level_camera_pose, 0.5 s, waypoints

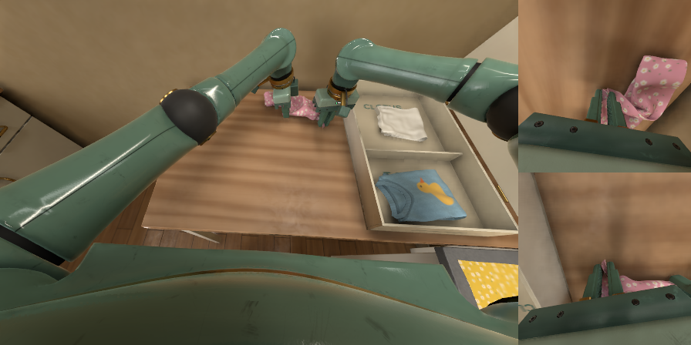R 219 448 414, 0 100 3, -99 1 -12, 11. L 95 445 457, 24 97 2, 10 -5 99, 11. Base. Head 3 64. Camera 460, 0 90 45, 100 0 0
R555612353500600503401501488011 L524611364524597502510495599011 B500500500 E500500

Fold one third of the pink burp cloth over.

R555612353500600503401501488004 L524612365524597502510496599005
